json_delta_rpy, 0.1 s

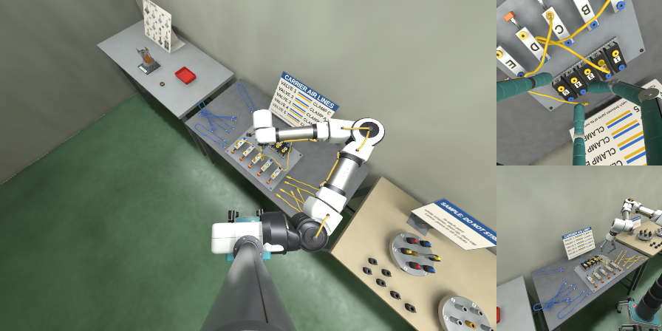R 527 -134 287, 26 -18 -95, 91 -27 31, 45, tips 0 -47 199, 17 10 199, -17 10 199. Base. Head -2 69. Camera 32 -9 1143, 36 -1 -93, -4 -100 0

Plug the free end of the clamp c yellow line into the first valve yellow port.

{"arm": {"position": {"x": 3.8, "y": -6.4, "z": 0.0}, "rotation": {"roll": 0.0, "pitch": 0.8, "yaw": 3.8}, "grip": 0.25}}
